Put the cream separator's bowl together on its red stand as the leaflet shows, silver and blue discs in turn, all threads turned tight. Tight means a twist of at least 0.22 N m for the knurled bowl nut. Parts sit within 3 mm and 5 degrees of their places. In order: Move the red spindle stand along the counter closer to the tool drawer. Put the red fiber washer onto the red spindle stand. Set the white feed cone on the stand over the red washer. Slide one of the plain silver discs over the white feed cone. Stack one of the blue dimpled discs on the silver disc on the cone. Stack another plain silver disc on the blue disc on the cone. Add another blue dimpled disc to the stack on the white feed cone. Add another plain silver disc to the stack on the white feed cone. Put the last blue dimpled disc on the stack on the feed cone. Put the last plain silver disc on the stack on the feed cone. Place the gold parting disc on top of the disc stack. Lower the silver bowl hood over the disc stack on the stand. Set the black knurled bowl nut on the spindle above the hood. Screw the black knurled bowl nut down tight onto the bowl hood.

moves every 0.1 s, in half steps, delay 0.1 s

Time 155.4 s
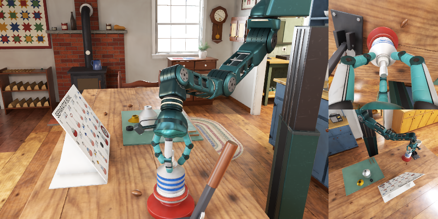C518 R506592417501600503516497599047t500468652i528516652m473516652e552547481

Rt500491500
Ri504502500
Rm498501500
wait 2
R500498500
R500494500
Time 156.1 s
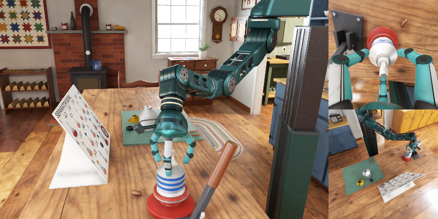C518 R506592417501600503516497599075t500454652i540523652m460523652e552547481

R501476502
R500458504
R493446518500506500500
R486446539500514500500
R476464570500520500500
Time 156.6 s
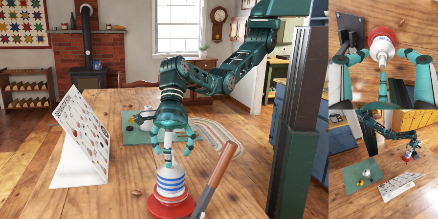C518 R506584419501600502518497598075t500454652i540523652m460523652e551546481

R468486595500522500500
R462502608500524500500
R462506608502524499500
R462508608501524497500
R463508606502524499500
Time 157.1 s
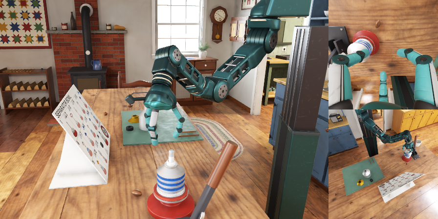C518 R497580442501600501537498593075t500454652i540523652m460523652e548556493

R463508606502526499500
R463508606502526499500
R464510607500526500500
R464510607500526500500
R466510607500528500500
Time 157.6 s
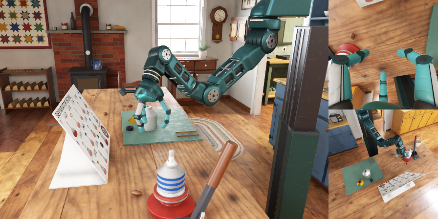C518 R489582467502600501555498583075t500454652i540523652m460523652e544564508

R468508606502528499500
R471508607503530501500
R471508607501530502500
R471510609500528500500
R473510608500528500500
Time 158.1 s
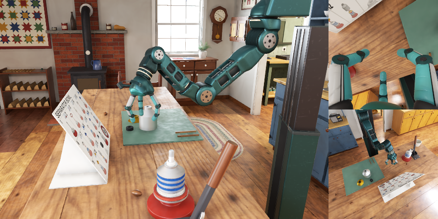C518 R480584496502600501575498566075t500454652i540523652m460523652e542568522

R474510610500530500500
R476508609501528502500
R476508609503528501500
R478510610503528501500
R480508609500528500500
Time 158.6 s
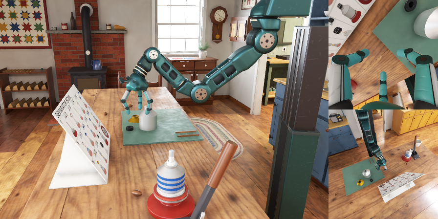C518 R473587527501600500591499542075t500454652i540523652m460523652e540569536

R480508609500528500500
R481508611501528502500
R483510610501526502500
R485514609501526502500
R483516610503526501500
